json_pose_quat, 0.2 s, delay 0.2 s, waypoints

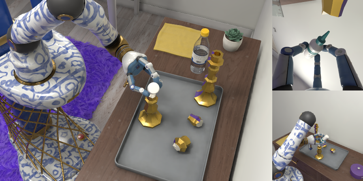R 530 170 1040, 98 -19 -4, 19 89 41, 34, tips 0 -37 149, 16 9 146, -17 9 146. Base. Camera 939 -371 1835, -42 47 -77, 74 67 0
{"arm": {"position": [0.530, 0.170, 1.040], "rotation": [0.689, 0.220, 0.686, 0.081], "gripper": 0.034, "thumb": [0.000, -0.037, 0.149], "index": [0.016, 0.009, 0.146], "middle": [-0.017, 0.009, 0.146]}, "base": [0.000, 0.000, 0.000]}

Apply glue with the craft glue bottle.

{"arm": {"position": [0.530, 0.173, 1.034], "rotation": [0.703, 0.198, 0.682, 0.054], "gripper": 0.020, "thumb": [0.000, -0.028, 0.147], "index": [0.014, 0.003, 0.144], "middle": [-0.015, 0.002, 0.144]}}
